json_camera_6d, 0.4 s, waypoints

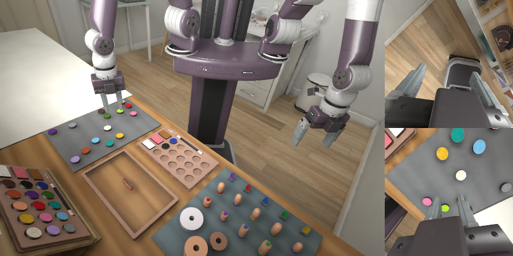R -279 -76 748, -7 76 65, -91 21 -34, 35. L 380 43 672, -8 75 65, -100 -5 -7, 94. Base. Camera 1265, 8 -75 -65
{"right": {"position": [-0.279, -0.076, 0.748], "rotation": [0.400, 0.614, -0.681, -0.914, 0.214, -0.344], "gripper": 0.035}, "left": {"position": [0.380, 0.043, 0.672], "rotation": [0.022, 0.656, -0.754, -0.997, -0.045, -0.069], "gripper": 0.094}, "base": [0.000, 0.000, 0.000]}

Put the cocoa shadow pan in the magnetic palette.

{"right": {"position": [-0.347, -0.094, 0.788], "rotation": [0.476, 0.604, -0.639, -0.877, 0.266, -0.401], "gripper": 0.035}, "left": {"position": [0.379, 0.043, 0.672], "rotation": [0.022, 0.655, -0.755, -0.997, -0.045, -0.069], "gripper": 0.094}, "base": [0.000, 0.000, 0.000]}
